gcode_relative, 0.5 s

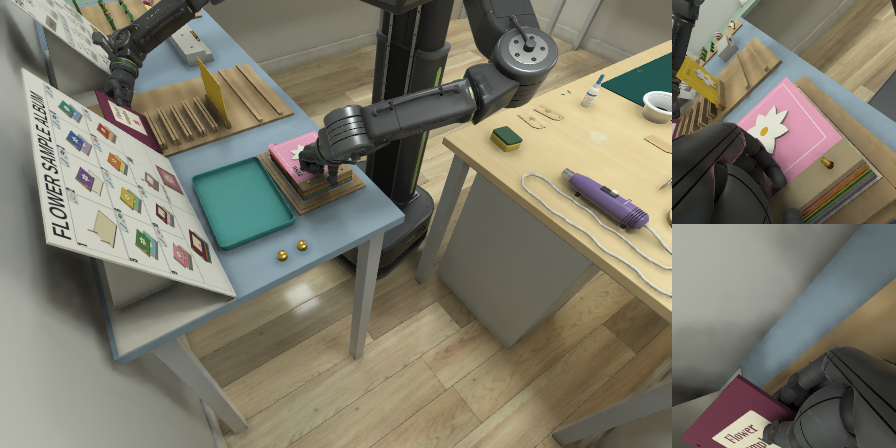R 680 -270 870, 22 97 5, 72 -13 -68, 1, tips 13 32 105, 20 46 106, 6 47 105, -9 36 47, -18 35 43. L 468 232 839, 0 0 -100, 18 98 0, 11, tips 14 -20 90, 15 -52 91, 5 -37 62, -8 -34 55, -17 -33 50. Base. Camera 845 656 1368, -45 -46 -77, -72 69 1

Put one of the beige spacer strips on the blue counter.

T1 G91 G1 X-10.1 Y-30.9 Z3.0 A-3.7 B0.8 C-2.8 S19.4
T1 M100 (thumb) -0.2 -10.7 0.4
T1 M100 (index) -0.5 8.9 0.1
T1 M100 (middle) -0.9 9.5 0.3
T1 M100 (ring) 0.2 -2.3 4.9
T1 M100 (little) 0.5 -2.5 4.4
T2 G91 G1 X0.1 Y0.0 Z0.3 A0.0 B0.0 C0.0 S0.0
T2 M100 (thumb) 0.7 -5.1 -0.9
T2 M100 (index) 0.9 1.9 -1.3
T2 M100 (middle) 0.0 0.1 -3.0
T2 M100 (ring) 0.0 -0.2 -3.3
T2 M100 (little) -0.3 0.1 -1.5
